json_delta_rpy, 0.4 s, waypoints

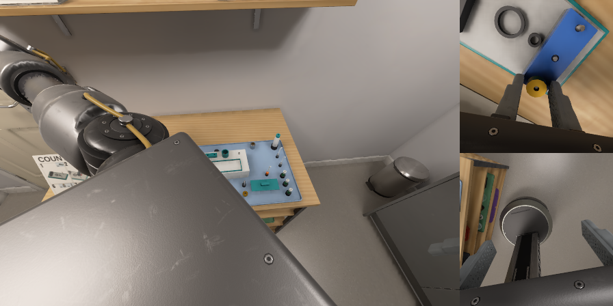R 408 -206 393, 0 0 -100, 0 -100 0, 110. L 46 725 66, 0 0 -100, 98 -19 0, 32. Base. Head 52 54. Camera 96 58 732, 37 46 -81, 78 -62 0

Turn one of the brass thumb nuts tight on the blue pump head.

{"right": {"position": {"x": 0.0, "y": -0.2, "z": -0.1}}, "left": {"position": {"x": 0.2, "y": -0.2, "z": -0.5}, "rotation": {"roll": -0.2, "pitch": 0.3, "yaw": 54.7}}, "base": {"forward": 0.1, "left": 0.0, "turn_left": 0.0}, "head": {"pan": -0.1, "tilt": 0.0}}
